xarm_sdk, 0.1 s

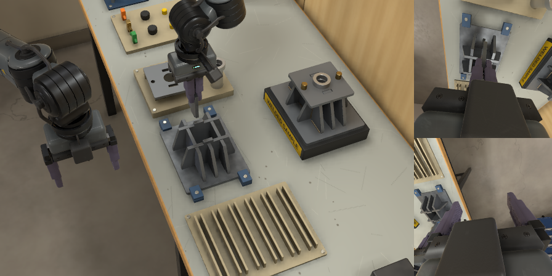R 355 -102 246, 0 0 -100, 0 -100 0, 94. L 168 176 150, 1 1 -100, 0 100 1, 7. Base. Camera 990 -113 1070, -59 23 -78, 37 93 -1
right.set_servo_cartesian([355.3, -101.8, 245.9, -180.0, 0.0, 0.0])
right.set_gripper_position(850)
left.set_servo_cartesian([168.0, 175.8, 149.7, 179.6, 0.4, -180.0])
left.set_gripper_position(66)
base.move(0.0, 0.0, 0.0)

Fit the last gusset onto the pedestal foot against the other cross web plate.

right.set_servo_cartesian([355.5, -102.3, 246.1, -180.0, 0.0, 0.0])
left.set_servo_cartesian([161.4, 175.1, 118.7, 180.1, 0.2, -179.7])
left.set_gripper_position(2)
